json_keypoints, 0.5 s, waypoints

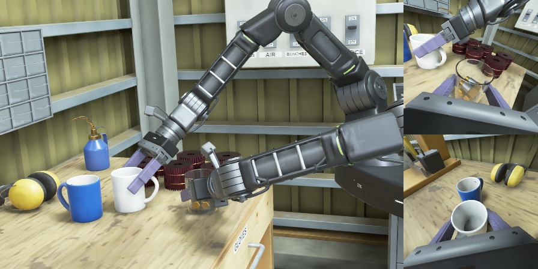R 704 -320 67, 78 7 -63, 9 -100 0, 79. L 552 -213 41, -10 -90 -42, -99 11 0, 75. Camera 1033 846 467, -41 -88 -23, -90 43 -6
{"right": {"points": [610.9, -328.6, 142.4, 699.6, -271.0, 67.2, 708.4, -369.6, 67.2]}, "left": {"points": [564.2, -104.6, 91.6, 504.3, -207.3, 41.3, 598.9, -218.3, 41.2]}}

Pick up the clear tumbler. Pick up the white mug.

{"right": {"points": [605.9, -329.6, 165.4, 694.4, -276.1, 90.0, 703.2, -364.6, 90.0]}, "left": {"points": [565.9, -105.3, 100.4, 510.7, -208.5, 50.2, 595.5, -218.4, 50.0]}}
